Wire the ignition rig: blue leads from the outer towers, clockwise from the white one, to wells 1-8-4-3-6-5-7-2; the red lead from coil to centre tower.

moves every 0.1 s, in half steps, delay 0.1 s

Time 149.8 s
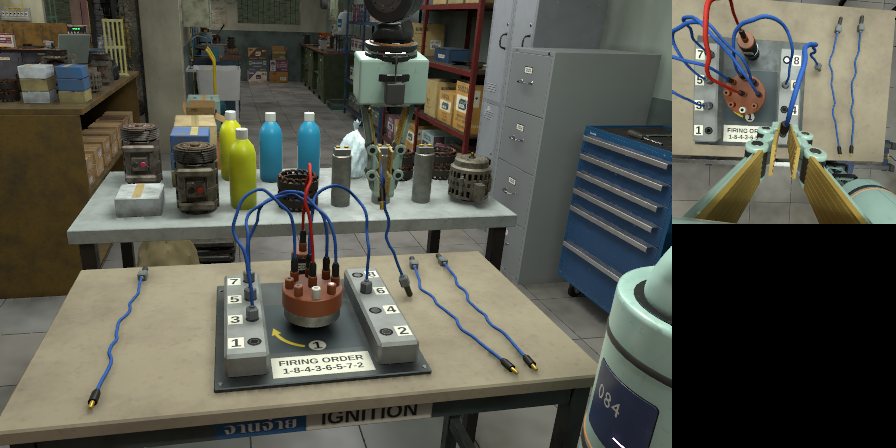C521 R522572504501599514599498510014e581394454

R435540495522502506500
R436540497521500504500
R436540497522500503500
R433544499524502504500
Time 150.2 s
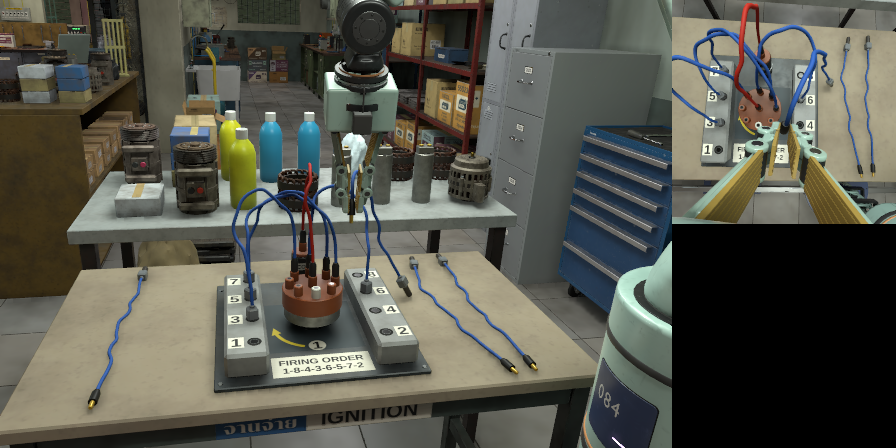C521 R508580503499596529600499508014e566399452

R429546500525502503500
R423550499528500503500
R418560503528500503500
R419574510527500505500
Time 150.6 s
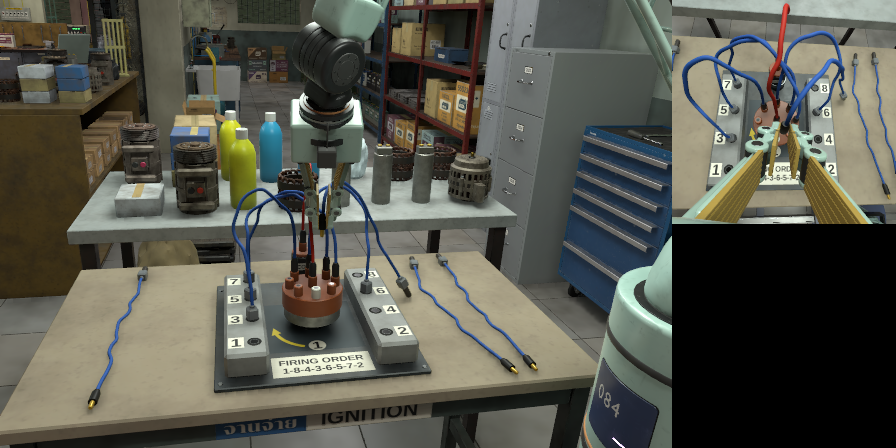C521 R494589503499590545600498506014e548409448

R434584519520500502500
R455588527512500503500
R477576529508498504500
R493560526
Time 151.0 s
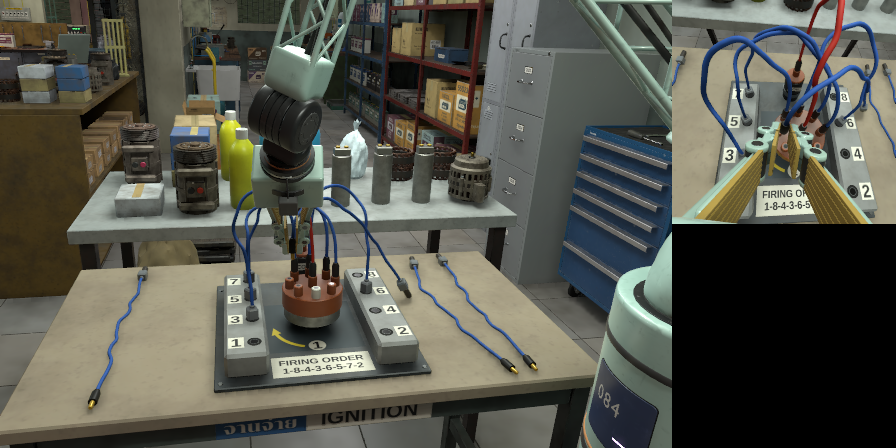C521 R480605506499582557600498504014e525426447

R502536516
hold
hold
hold
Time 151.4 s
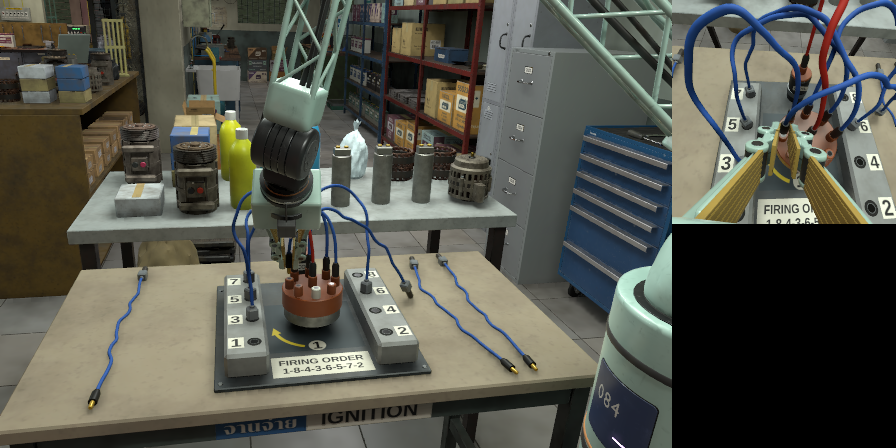C521 R479613509497581558600500506014e519433450

hold
hold
hold
R498506501499500498500
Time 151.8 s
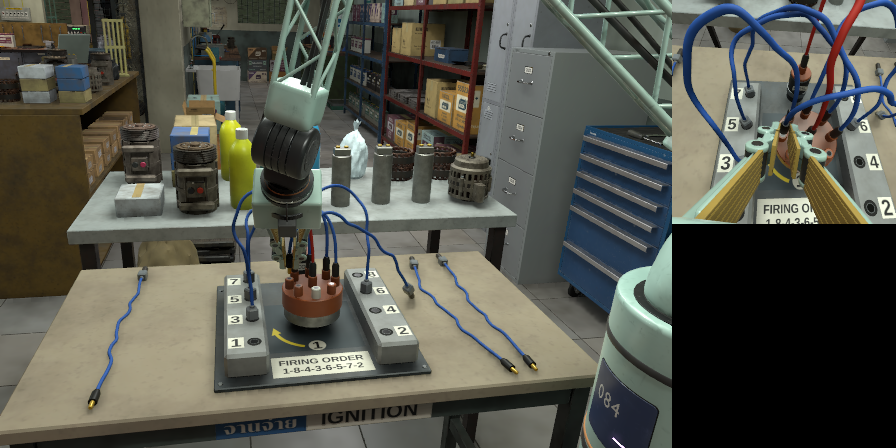C521 R479613509497581558600500506014e519433450

R500510503497500500500
R500512503
R501510502
R500514500
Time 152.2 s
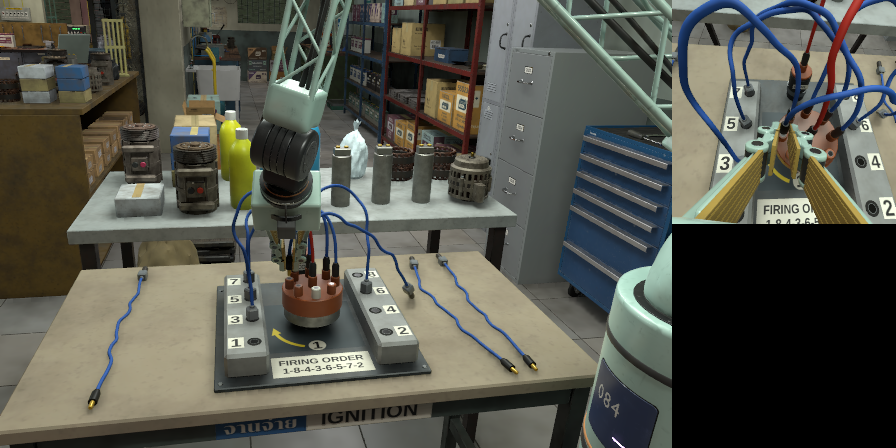C521 R479615510497582557600500505014e518434451

R500518500
R500520500
R500520500497500500500
R500524503494500499500
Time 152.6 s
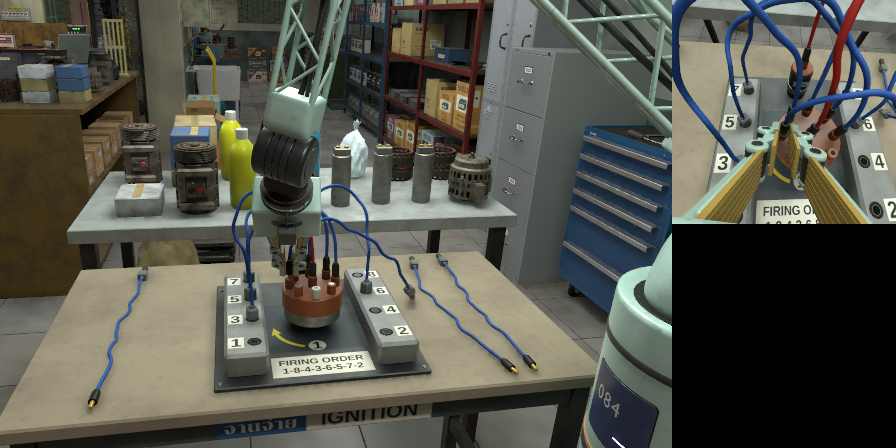C521 R479618510497582557600500505014e516436452

R501524504493500501500
R501528504493500501500
R499536506492500499500
hold
